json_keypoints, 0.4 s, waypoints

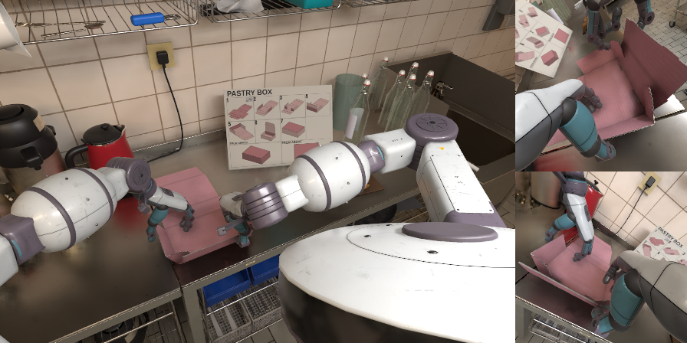R 615 -37 989, 6 -1 -100, 100 -1 6, 37, tips 23 18 140, 23 96 143, 8 55 93. L 739 121 934, -4 23 -97, -18 96 23, 87, tips 21 -5 153, 30 -112 154, 6 -111 154. Base. Camera 75 191 1700, 67 -37 -64, -46 -89 3
{"right": {"points": [608.1, -35.4, 1108.3, 586.8, -36.5, 986.8, 644.0, -37.4, 990.3], "thumb": [22.6, 17.8, 140.1], "index": [22.8, 96.4, 142.9], "middle": [8.4, 54.6, 93.0]}, "left": {"points": [744.3, 94.1, 1050.3, 729.5, 172.2, 945.8, 748.9, 70.3, 921.3], "thumb": [21.3, -4.6, 153.4], "index": [29.9, -111.6, 154.0], "middle": [5.7, -111.5, 154.2]}, "base": [0.0, 0.0, 0.000]}

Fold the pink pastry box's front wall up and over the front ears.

{"right": {"points": [611.1, -35.1, 1108.4, 590.9, -36.4, 986.9, 645.9, -37.1, 990.3], "thumb": [22.5, 20.0, 141.1], "index": [22.8, 96.5, 142.8], "middle": [8.4, 54.7, 93.4]}, "left": {"points": [744.3, 93.1, 1042.7, 729.1, 174.4, 940.4, 748.3, 71.8, 913.0], "thumb": [21.4, -4.4, 153.4], "index": [30.9, -113.6, 155.0], "middle": [5.7, -111.7, 154.3]}, "base": [0.1, 0.0, 0.000]}
